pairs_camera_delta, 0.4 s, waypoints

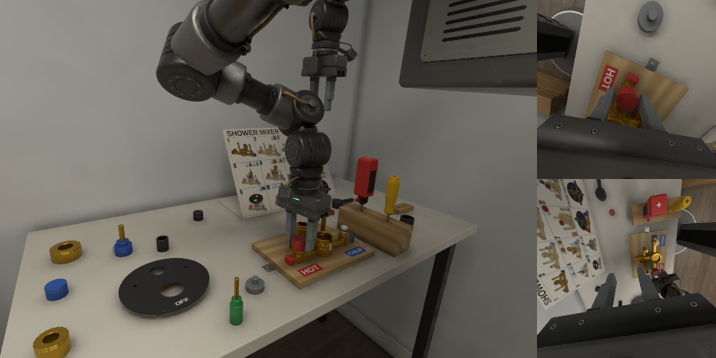R 137 -194 762, -4 96 29, 64 25 -73, 37. L 71 139 649, -4 96 29, -70 -23 67, 44. Base. Camera 386, 4 -96 -29

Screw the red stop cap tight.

R: position x=+0 y=+0 z=+0 rotation rx=+0.1 ry=+0.0 rz=+0.0 | L: position x=+0 y=+0 z=+0 rotation rx=+2.0 ry=-45.3 rz=-13.7 grip=-16 | base forward=+0 left=+0 turn_left=+0.0
